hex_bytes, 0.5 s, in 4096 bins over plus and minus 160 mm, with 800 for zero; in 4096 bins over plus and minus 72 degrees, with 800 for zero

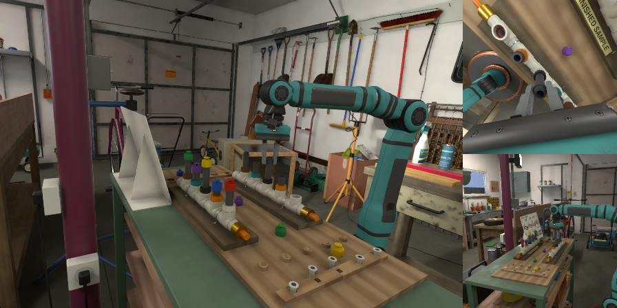R 141 217 896, 0 100 0, -100 0 -5, 25. Camera 376, 1 22 98, 100 -6 0

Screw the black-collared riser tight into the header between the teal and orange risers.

8027FF8008008008009D8
